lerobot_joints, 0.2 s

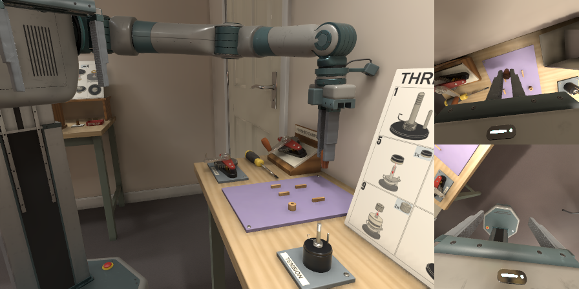R joints 99 20 -80 121 -76 97 -77, 442 -23 286, 0 0 -100, 0 -100 0, 128. L joints 84 38 -89 55 87 -84 62, 760 417 93, 0 1 -100, 70 -71 0, 20. Torso joints 703. Base. Camera 958 -209 289, -64 73 -26, 76 65 -4
{"right_j1.pos": 99.1, "right_j2.pos": 20.1, "right_j3.pos": -80.2, "right_j4.pos": 121.1, "right_j5.pos": -76.0, "right_j6.pos": 96.5, "right_j7.pos": -77.5, "right_grip.pos": 100, "left_j1.pos": 83.5, "left_j2.pos": 38.4, "left_j3.pos": -89.4, "left_j4.pos": 55.2, "left_j5.pos": 87.3, "left_j6.pos": -84.0, "left_j7.pos": 61.6, "left_grip.pos": 16, "t1.pos": 703.1, "forward.pos": 0.0, "left.pos": 0.0, "turn_left.pos": 0.0}

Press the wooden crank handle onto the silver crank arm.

{"right_j1.pos": 99.1, "right_j2.pos": 20.1, "right_j3.pos": -80.2, "right_j4.pos": 121.1, "right_j5.pos": -76.0, "right_j6.pos": 96.6, "right_j7.pos": -77.5, "right_grip.pos": 100, "left_j1.pos": 85.0, "left_j2.pos": 46.8, "left_j3.pos": -90.0, "left_j4.pos": 74.9, "left_j5.pos": 86.7, "left_j6.pos": -85.8, "left_j7.pos": 71.9, "left_grip.pos": 0, "t1.pos": 702.9, "forward.pos": 0.0, "left.pos": 0.0, "turn_left.pos": 0.0}
